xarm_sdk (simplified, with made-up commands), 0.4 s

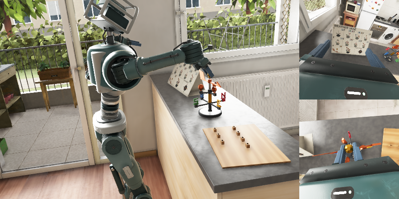R 546 -63 236, 57 6 -82, 10 -99 0, 23. L 275 555 371, 95 -7 -29, -7 -100 0, 110. Base. Camera -75 -1347 612, 19 92 -33, 97 -23 -9
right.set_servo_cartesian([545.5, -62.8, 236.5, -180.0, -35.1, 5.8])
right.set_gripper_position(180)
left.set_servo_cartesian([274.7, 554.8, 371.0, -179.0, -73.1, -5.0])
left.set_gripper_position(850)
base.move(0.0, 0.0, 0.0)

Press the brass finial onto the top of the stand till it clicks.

right.set_servo_cartesian([545.8, -62.7, 232.2, -180.0, -35.1, 5.8])
right.set_gripper_position(1)
left.set_servo_cartesian([274.7, 554.7, 371.1, -179.0, -73.1, -5.0])
